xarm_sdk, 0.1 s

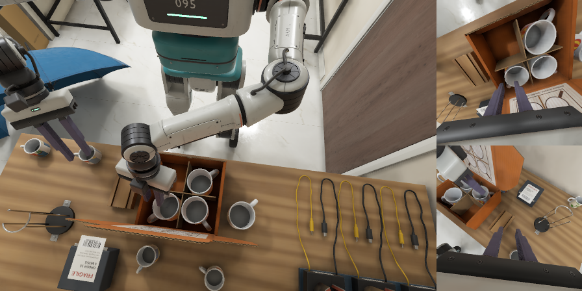R 483 -268 1000, 45 22 -87, 45 -89 0, 35. L 575 -57 931, 30 -8 -95, 24 97 0, 28. Base. Camera 629 123 1559, -35 -2 -94, -11 99 2
right.set_servo_cartesian([482.6, -268.1, 999.9, -180.0, -30.0, 26.6])
right.set_gripper_position(230)
left.set_servo_cartesian([575.1, -57.1, 931.3, -179.7, 18.1, 166.5])
left.set_gripper_position(188)
base.move(0.0, 0.0, 0.0)

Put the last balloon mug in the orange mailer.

right.set_servo_cartesian([482.4, -268.3, 1000.2, -180.0, -29.9, 26.6])
left.set_servo_cartesian([573.0, -32.6, 942.9, -179.4, 13.7, 177.6])
left.set_gripper_position(205)
